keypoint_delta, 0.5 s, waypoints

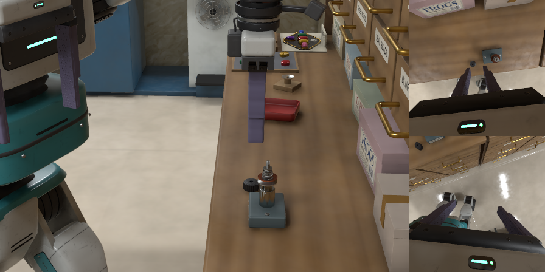R -227 337 847, 0 100 0, -49 0 -87, 128. L 77 422 994, 0 100 0, -6 0 -100, 38. Camera 1400, 0 40 92, 100 1 0

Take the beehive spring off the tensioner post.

R500500499500500501500501501 L514513431500501500500500500
